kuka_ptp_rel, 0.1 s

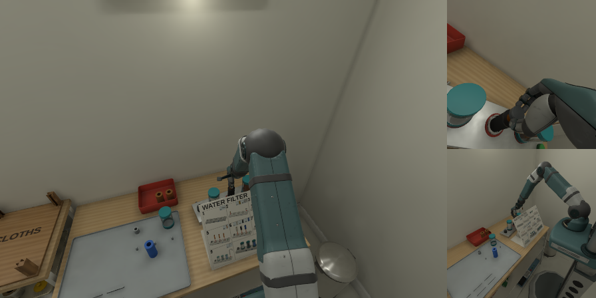R joints 12 50 96 -2 0, 667 -111 160, -3 1 -100, 98 -21 -4, 25, tips 15 27 124, 22 67 126, 4 66 125. Torso joints 756. Base. Camera 22 146 940, 74 -25 -62, -32 -95 0

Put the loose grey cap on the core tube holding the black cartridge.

PTP_REL {A1 -0.01, A2 0.05, A3 -0.11, A4 0.15, A5 0.06}
GRIP(9.7)
